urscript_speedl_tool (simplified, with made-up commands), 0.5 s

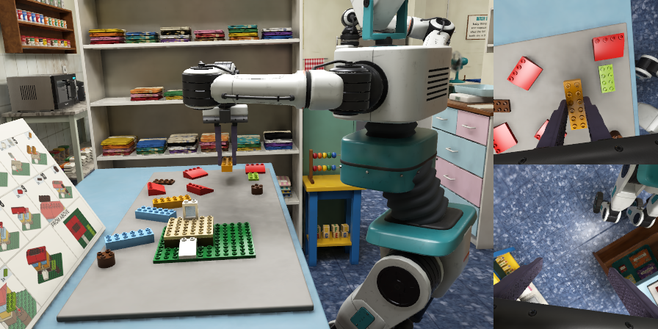R 368 142 1574, 0 100 0, -62 0 -78, 128. L -68 305 1242, -1 100 0, 100 1 1, 31. Base. Camera 1222, -1 25 97, 100 3 0

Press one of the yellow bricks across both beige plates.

right: speedl(in_tool([0.000, 0.000, 0.000, 0.00, 0.00, 0.00]), a=5)
right: rq_move(0)
left: speedl(in_tool([-0.223, -0.053, -0.060, 0.00, 0.00, -0.02]), a=5)
left: rq_move(255)
set_base([0.000, 0.000, 0.000])
